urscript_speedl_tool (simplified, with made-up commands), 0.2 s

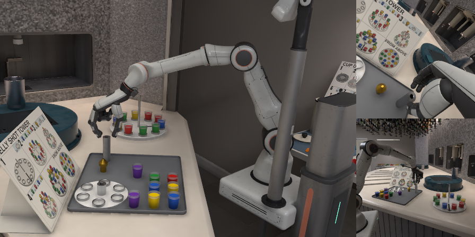R -263 586 1454, 0 100 0, -100 0 -3, 39, tips 21 36 176, 33 97 178, 9 97 178, -14 57 94, -30 56 85. Camera 719, 2 33 94, 100 -6 0

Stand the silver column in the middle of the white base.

speedl(in_tool([-0.001, -0.003, 0.073, 0.00, 0.00, 0.00]), a=5)
rq_move(181)
set_thumb([0.000, 0.000, 0.000])
set_index([0.000, 0.000, 0.000])
set_middle([0.000, 0.000, 0.000])
set_ring([0.000, 0.000, 0.000])
set_little([0.000, 0.000, 0.000])
